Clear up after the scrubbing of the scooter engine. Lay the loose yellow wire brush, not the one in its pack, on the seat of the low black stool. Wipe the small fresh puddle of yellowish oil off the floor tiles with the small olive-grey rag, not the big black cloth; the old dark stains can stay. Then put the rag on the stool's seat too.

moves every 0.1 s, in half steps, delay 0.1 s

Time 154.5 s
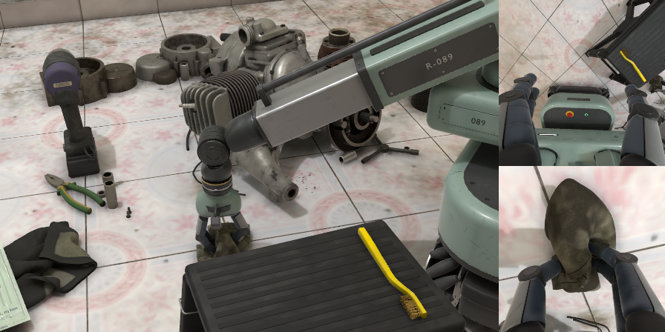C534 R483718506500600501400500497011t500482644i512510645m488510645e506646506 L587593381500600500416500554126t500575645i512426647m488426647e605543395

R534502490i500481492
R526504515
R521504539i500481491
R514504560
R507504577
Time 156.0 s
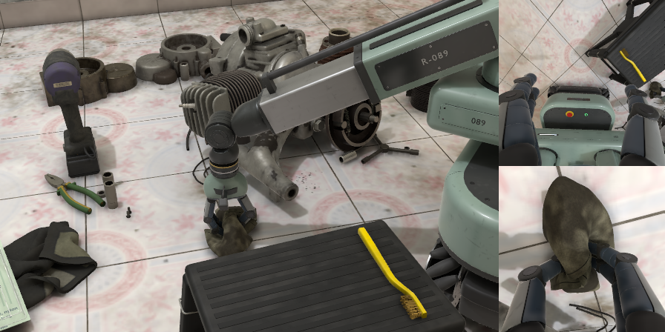C534 R484718522500600500400500497011t500482644i512510645m488510645e507646520 L587593381500600500416500554126t500575645i512426647m488426647e605543395

R501502418
R508502419
R513504427
R515504443
R516504461
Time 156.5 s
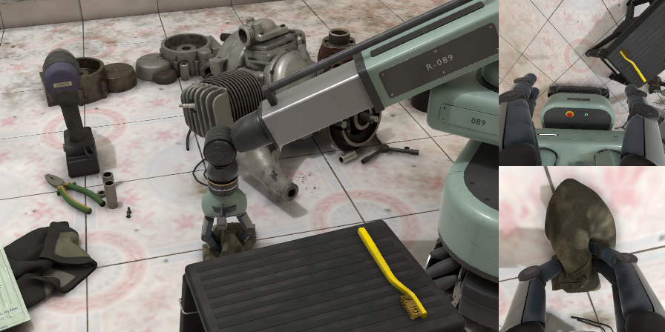C534 R485718507500600501400500497011t500482644i512510645m488510645e507646508 L587593381500600500416500554126t500575645i512426647m488426647e605543395

hold
R507504488
hold
hold
hold
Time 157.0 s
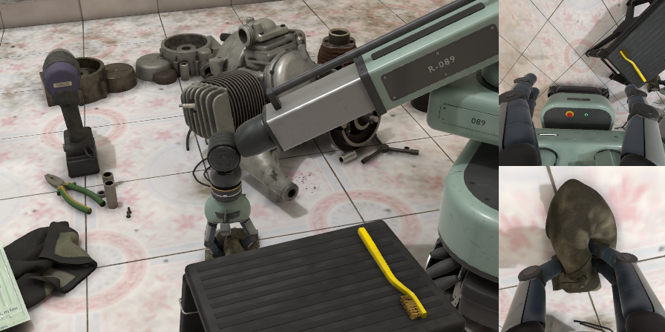C534 R486718504500600500400500497011t500482644i512510645m488510645e509646504 L587593381500600500416500554126t500575645i512426647m488426647e605543395

hold
R501478498
R503454499
R502420496500498500500
R502394494
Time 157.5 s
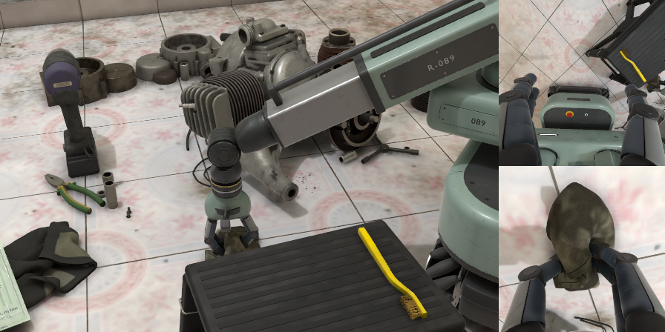C534 R487715503500600500400500497011t500482644i512510645m488510645e509644503 L587593381500600500416500554126t500575645i512426647m488426647e605543395

R503374486500496500500
R506364481500494500500
R509360473500490500500
R511360468500488500500
R513360458500484500500
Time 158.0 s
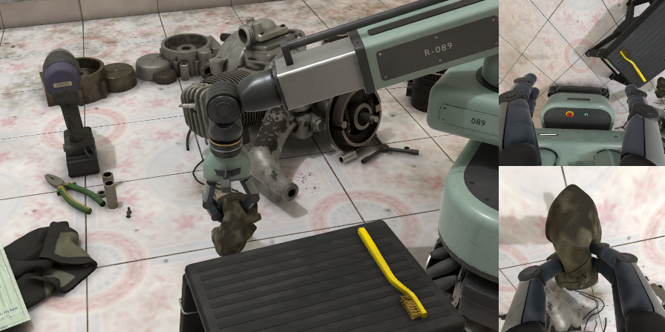C534 R487689500500600500400500493011t500482644i512510645m488510645e512623501 L587593381500600500416500554126t500575645i512426647m488426647e605543395

R513362451501482498500
R517366444501480498500
R517370438499478497500
R519372432498476499500
R522376427498474499500
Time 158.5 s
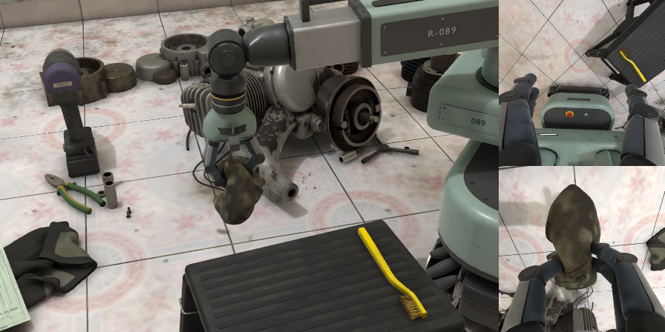C534 R490661489500600500402500480011t500482644i512510645m488509645e515601493 L587593381500600500416500554126t500575645i512426647m488426647e605543395

R522378420500472500500m500481491
R524382417500470500500
R526386411501468498500
R527390407499468497500
R527394403498466499500
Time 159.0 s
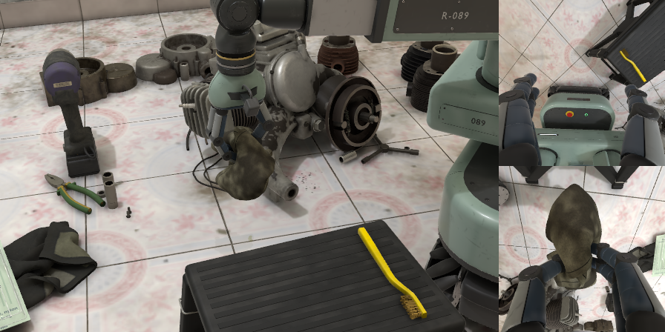C534 R495635471500600500409500459010t500482644i512510645m488509645e519577477 L587593381500600500416500554126t500575645i512426647m488426647e605543395

R529400399498464499500
R531406394500462500500
R533412388500462500500
R534420382500462500500
R536428376498460499500i500481491
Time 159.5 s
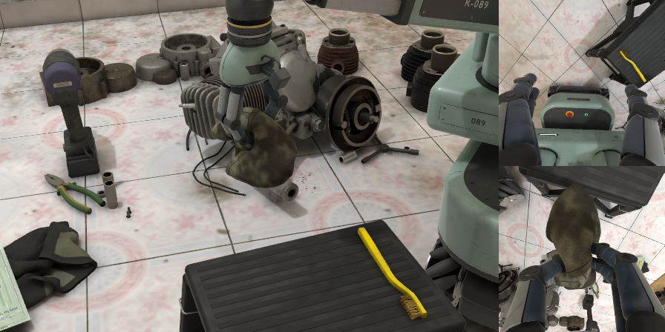C534 R501618451499600500420500440010t500483644i512510645m488509645e522565463 L587593381500600500416500554126t500575645i512426647m488426647e605543395

R537440373499458497500
R537450368498456499500
R538464366500456500500
R539476363500456500500
R539496363498458499500
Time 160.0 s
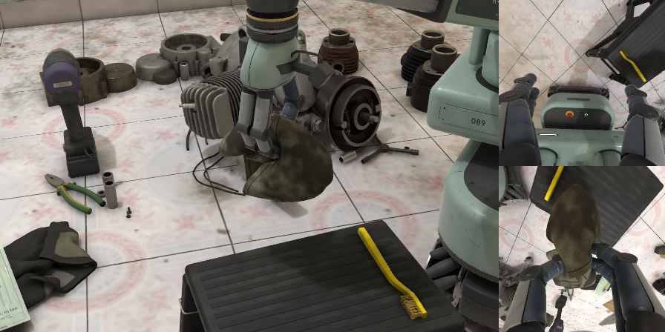C534 R508607422500600500444500417009t500483643i512510645m488509645e527554436 L587593381500600500416500554126t500575645i512426647m488426647e605543395

R539518369498460499500
R531558398498468499500
R521594433498478499500
R510616465
R504620484
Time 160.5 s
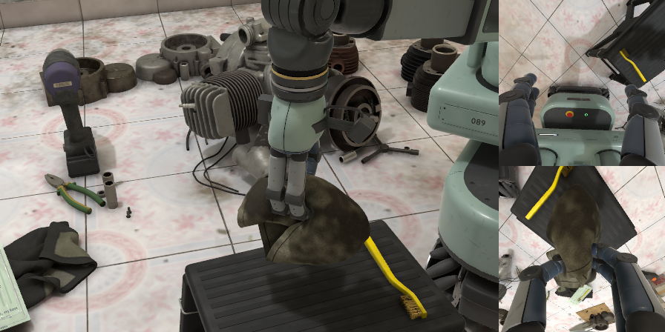C534 R514617403500600500461500408009t500483643i512510645m488509645e531559420 L587593381500600500416500554126t500575645i512426647m488426647e605543395

R502608494
R503594499
R502574501
R502558501
R500534500
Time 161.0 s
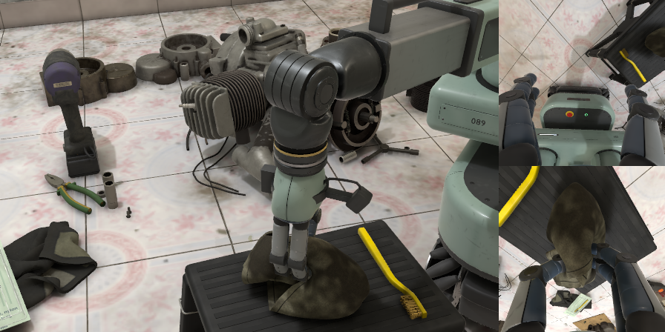C534 R514638402500600500462500408009t500483643i512510645m488509645e531580420 L587593381500600500416500554126t500575645i512426647m488426647e605543395

R500516500
hold
hold
hold
R500472500
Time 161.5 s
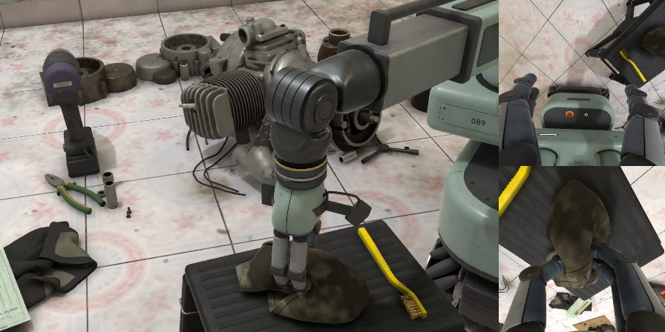C534 R514641402500600499462500408009t500483643i512510645m488509645e532581420 L587593381500600500416500554126t500575645i512426647m488426647e605543395

R500444500
R500410500
R499388502
R497378512500500500500
R495378528500504500500
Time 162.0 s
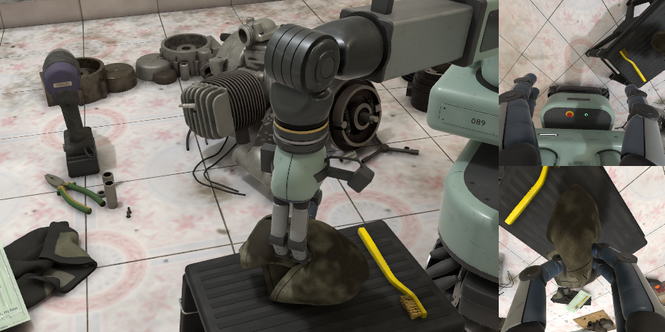C534 R514624402500600499462499408009t500483643i512510645m488509645e531568420 L587593381500600500416500554126t500575645i512426647m488426647e605543395

R487398562500514500500
R482424592501522498500
R475454617501528498500
R475476628503530499500
R475496635503532499500
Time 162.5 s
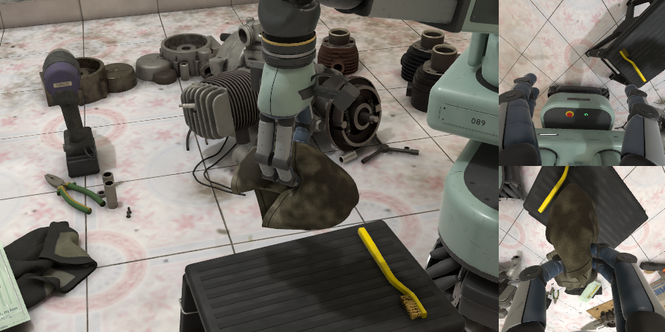C534 R511610417501600499450499413009t500483643i512509645m488509645e529556431 L587593381500600500416500554126t500575645i512426647m488426647e605543395

R475512635503534499500
R476526633501536498500
R477538629501536498500
R478550627503536499500
R479558623503536499500
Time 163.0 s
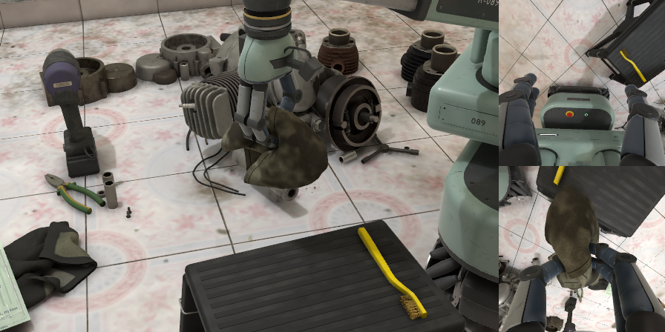C534 R506614445502600499431500427009t500483643i512509645m488509645e526559454 L587593381500600500416500554126t500575645i512426647m488426647e605543395

R479566619502534501500
R481572615502534501500
R480578611502534501500t500523488
R482582607503532499500
R483588603503532499500t500523489
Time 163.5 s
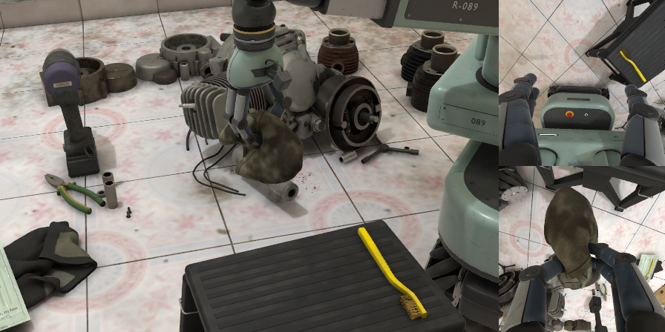C534 R502628469502600499416501446008t500483643i512508645m488509645e525571474 L587593381500600500416500554126t500575645i512426647m488426647e605543395

R484590602503532499500
R483594599502530501500
R484594597502530501500
R487596594500530500500
R488598592500530500500
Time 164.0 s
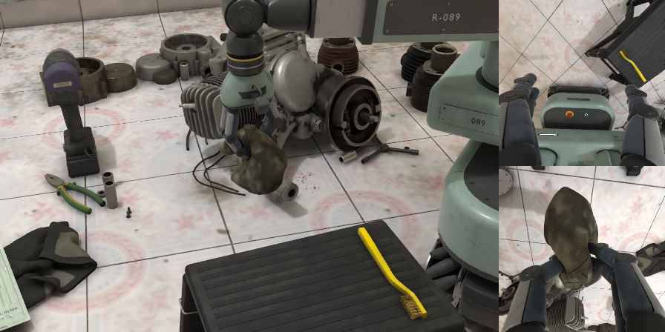C534 R499648489502600500407502465008t500484643i512508645m488509645e522586491 L587593381500600500416500554126t500575645i512426647m488426647e605543395

R489600591503528499500
R491602591503528499500
R491604589503526499500
R495606586502526501500
R495610580502524501500
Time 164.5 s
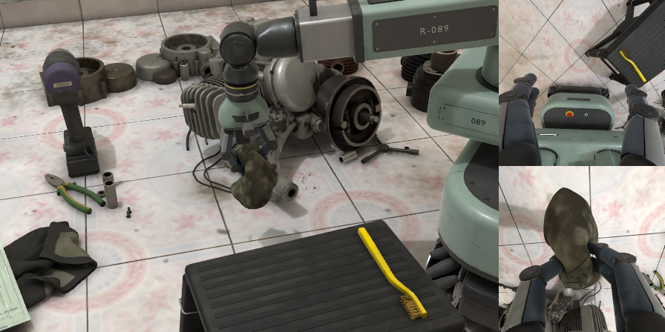C534 R496671510503600499401503485008t500484643i512508645m488509645e519606509 L587593381500600500416500554126t500575645i512426647m488426647e605543395

R498614573502522501500
R498620558502516501500t500523489
R500624541502512501500
R501622524
R500614511
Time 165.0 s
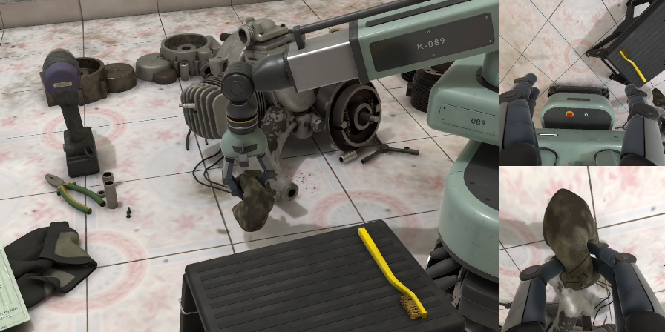C534 R496694521503600500400503495008t500484643i512508645m488509645e518623517 L587593381500600500416500554126t500575645i512426647m488426647e605543395

R500602504
R500586500
R500570500
R500552500
R500532500
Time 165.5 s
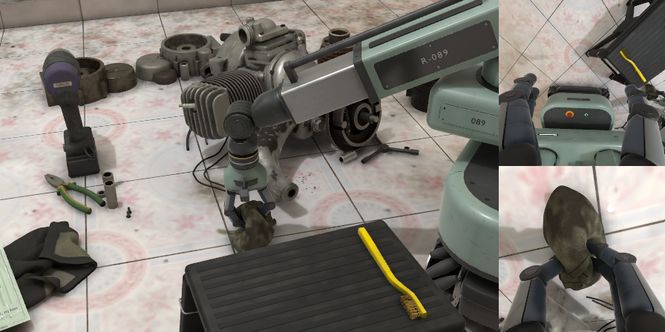C534 R496713521503600500400503496007t500484643i512508645m488509645e516640518 L587593381500600500416500554126t500575645i512426647m488426647e605543395

R500514500
R500504500500502500500
hold
hold
R501500498
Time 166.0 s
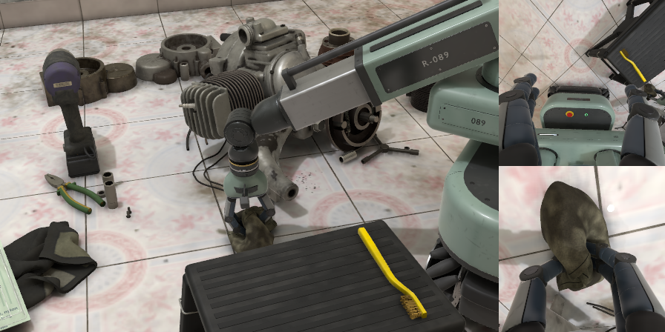C534 R496716521503600500400503496007t500484643i512508645m488509645e516644518 L587593381500600500416500554126t500575645i512426647m488426647e605543395

R505500489500502500500
R508502480498504499500
R506502470
R504500465
R501500466
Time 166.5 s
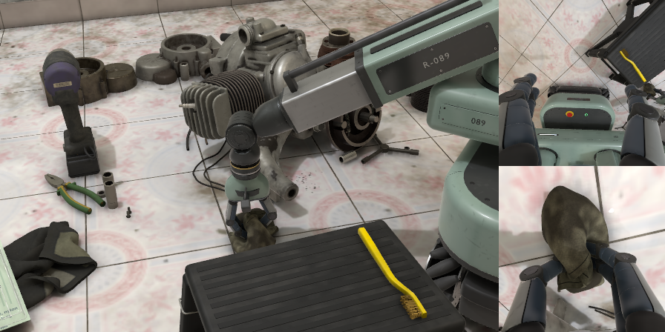C534 R497717518503600499400503497007t500484643i512508645m488509645e517644517 L587593381500600500416500554126t500575645i512426647m488426647e605543395

R503500471
R510502487
R514502502
R518502520
R516500535
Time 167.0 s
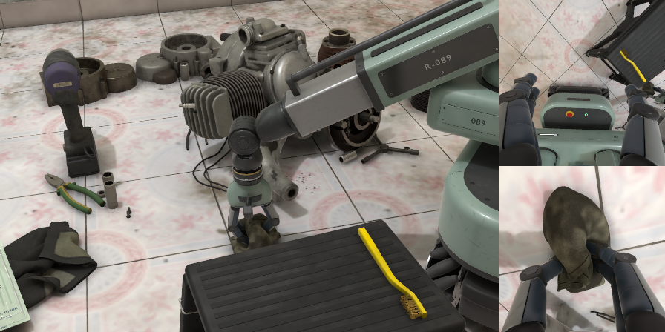C534 R498717515503600499400503498007t500484643i512508645m488509645e518644513 L587593381500600500416500554126t500575645i512426647m488426647e605543395

R510500545
R504502554
R496502552
R490502550
R484502539
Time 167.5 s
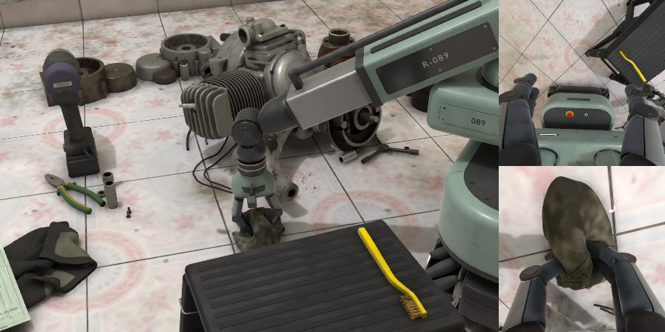C534 R499718525503600499400503498007t500484643i512508645m488509645e519645522 L587593381500600500416500554126t500575645i512426647m488426647e605543395

R480502528
R476500512
R476500496
R479502478
R482502465
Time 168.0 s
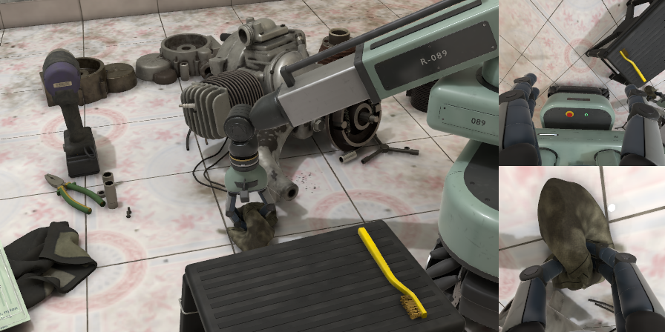C534 R496718527504600499400504498007t500484643i512508645m488509645e516645524 L587593381500600500416500554126t500575645i512426647m488426647e605543395

R489502452
R496502446
R503502445
R511502448
R515502459
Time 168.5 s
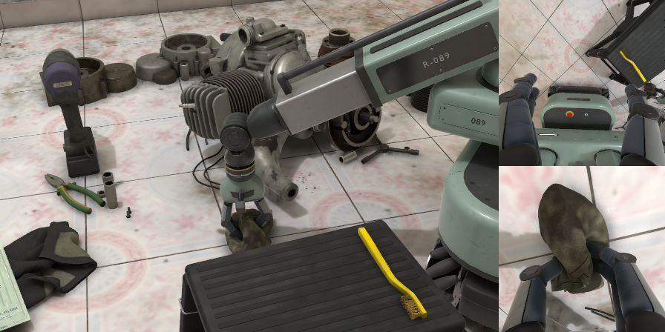C534 R494718519504600499400503498007t500484643i512508645m488509645e514645517 L587593381500600500416500554126t500575645i512426647m488426647e605543395

R519502469
R519502486
R515502500
R512502518
R508504534
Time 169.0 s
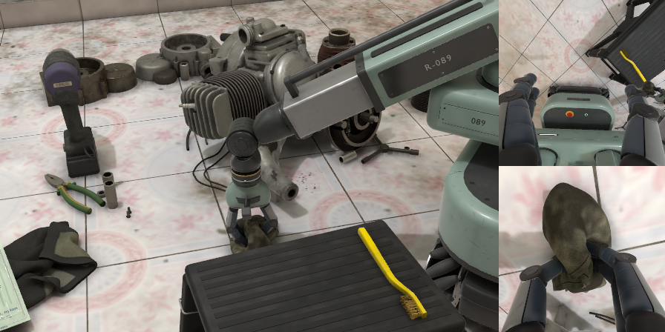C534 R497718515503600499400503498007t500484643i512509645m488509645e517645513 L587593381500600500416500554126t500575645i512426647m488426647e605543395

R505502545
R502502553
R498502553
R495502550
R492502540
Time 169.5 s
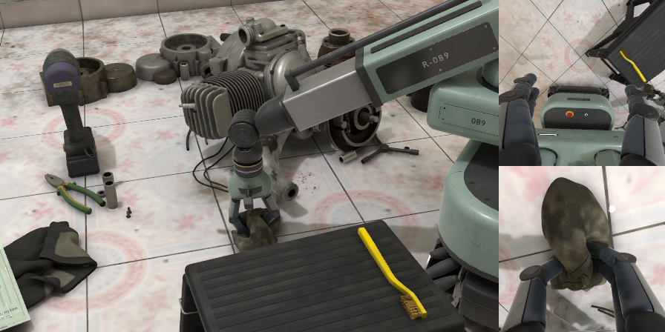C534 R498718524503600498400503498007t500484643i512508645m488509645e518645520 L587593381500600500416500554126t500575645i512426647m488426647e605543395

R492502531
hold
hold
hold
hold
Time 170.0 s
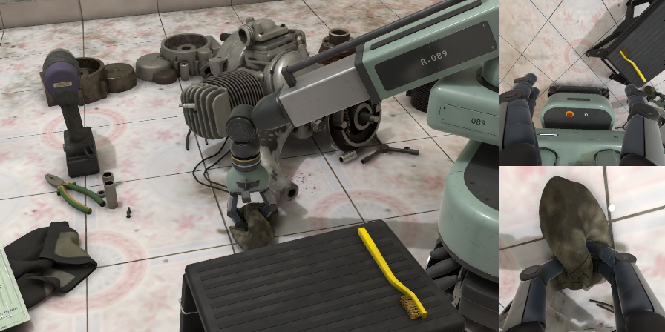C534 R497718528504600499400504498007t500484643i512508645m488509645e517645525 L587593381500600500416500554126t500575645i512426647m488426647e605543395

hold
R498478499
R498454499
R495424491502500501500
R493400484502498501500
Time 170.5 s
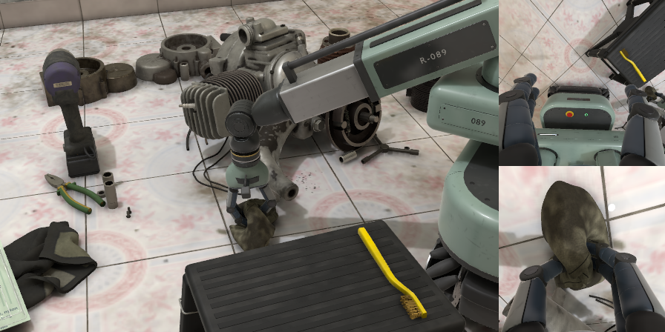C534 R497714528503600499400503498007t500484643i512508645m488509645e517643525 L587593381500600500416500554126t500575645i512426647m488426647e605543395

R490382472500496500500
R488372461500494500500
R485370448500492500500
R484372439500490500500
R484376429500488500500
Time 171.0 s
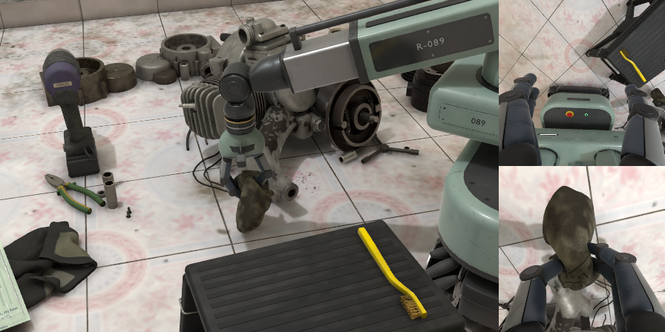C534 R494690521503600500400503494007t500484643i512509645m488509645e516624519 L587593381500600500416500554126t500575645i512426647m488426647e605543395

R486380423500486500500
R489384417500482500500
R491388412498480499500i500482491
R495390407498478499500
R500392405498478499500
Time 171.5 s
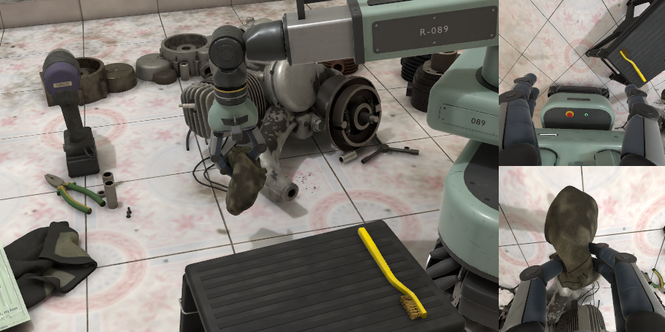C534 R491667505503600500402503482007t500484643i512509645m488508645e515604506 L587593381500600500416500554126t500575645i512426647m488426647e605543395

R505394403500476500500
R510396402500474500500
R514396402500472500500
R517398401497472501500
R522400399497470501500
